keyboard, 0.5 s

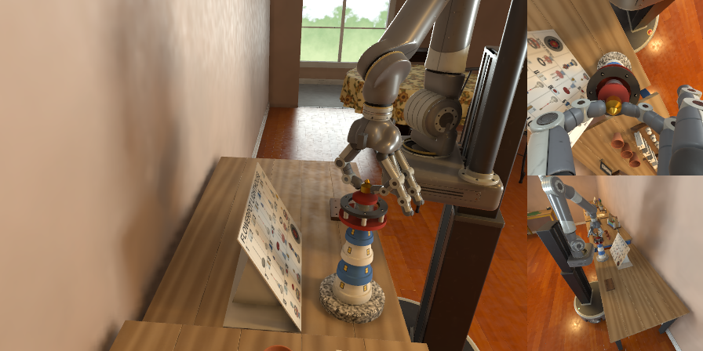R 243 421 804, 0 100 0, 77 0 -64, 21, tips 0 -26 158, 30 109 170, 0 19 160, -30 109 169. Base. Camera 759, 0 43 90, 100 -1 0

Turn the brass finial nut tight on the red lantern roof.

> a1 s1 e53 x15 index 0 -8 5 ring 0 -8 4
